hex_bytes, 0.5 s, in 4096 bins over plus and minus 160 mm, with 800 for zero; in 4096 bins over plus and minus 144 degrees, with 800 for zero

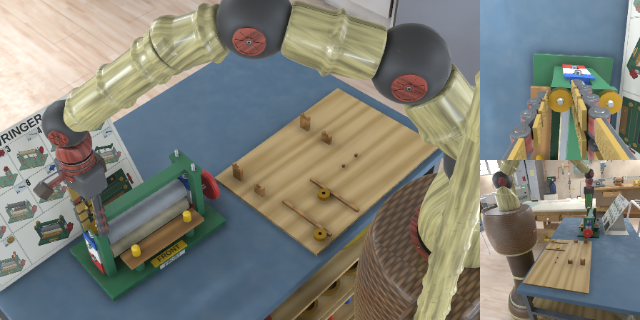R -333 1061 870, 0 100 1, -73 -1 68, 28. Base. Camera 2110, -3 71 70, 100 4 0

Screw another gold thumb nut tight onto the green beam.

7FE7FF7FE803801866DA3800800800
